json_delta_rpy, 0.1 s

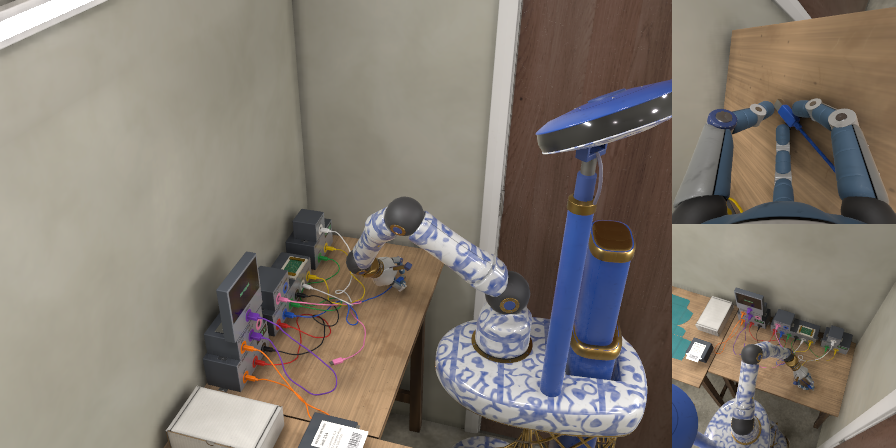R 379 -292 859, -36 -65 -67, 32 59 -74, 26, tips 0 -22 147, 19 9 146, -18 9 146. Base. Camera 140 1453 2189, 20 -82 -54, -98 -21 -4

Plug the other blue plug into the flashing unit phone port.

{"arm": {"grip": 0.17, "thumb": {"thumb_x": 0.0, "thumb_y": 4.0, "thumb_z": 0.0}, "index": {"index_x": -1.9, "index_y": -1.2, "index_z": 0.0}, "middle": {"middle_x": 2.1, "middle_y": -1.5, "middle_z": 0.3}}}
